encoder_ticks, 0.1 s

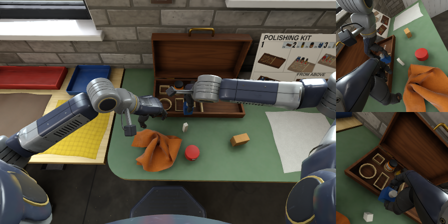R joints 35 78 -108 102 42 -65 81, 481 -86 107, -10 3 -99, 99 4 -10, 33, tips 15 21 124, 23 68 126, 6 69 125, -10 42 56, -22 42 51. L joints 54 53 -92 116 59 -66 -6, 381 52 144, 0 0 -100, -44 90 0, 39, tips 15 -9 124, 15 -84 125, 6 -44 74, -10 -41 66, -21 -39 59. Torso joints 630. Base. Head 0 59. Camera 102 0 676, 52 0 -86, 0 -100 0
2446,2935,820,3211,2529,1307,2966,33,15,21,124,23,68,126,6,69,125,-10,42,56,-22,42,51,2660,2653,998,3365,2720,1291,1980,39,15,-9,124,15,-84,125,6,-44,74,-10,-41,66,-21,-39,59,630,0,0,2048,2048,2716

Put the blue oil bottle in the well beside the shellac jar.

2345,2929,856,3094,2555,1311,2956,18,16,36,121,22,58,124,6,62,123,-11,42,57,-21,42,51,2660,2653,997,3365,2720,1292,1980,40,15,-10,124,15,-84,125,6,-44,74,-10,-41,65,-22,-39,59,630,0,0,2048,2047,2716
